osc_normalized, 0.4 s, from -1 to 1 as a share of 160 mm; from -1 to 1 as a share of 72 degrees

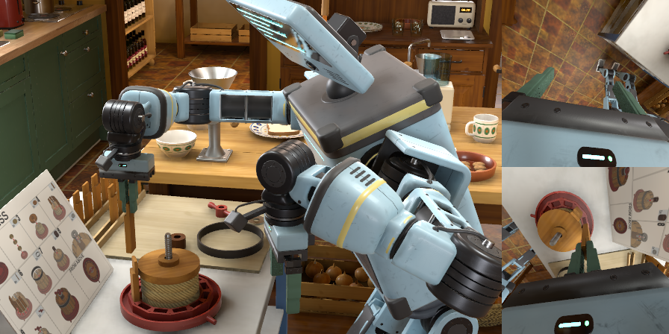R 543 -102 243, 0 0 -100, 93 -36 0, 7. L 306 411 310, 0 0 -100, 0 -100 0, 110. Base. Camera 546 1473 944, -16 -92 -37, -98 17 0

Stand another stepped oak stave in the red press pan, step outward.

[-0.018, 0.013, -0.410, 0.002, 0.000, 0.011, 1.00, 0.000, 0.000, 0.000, 0.000, 0.000, 0.000, -1.00, 0.000, 0.000, 0.000]
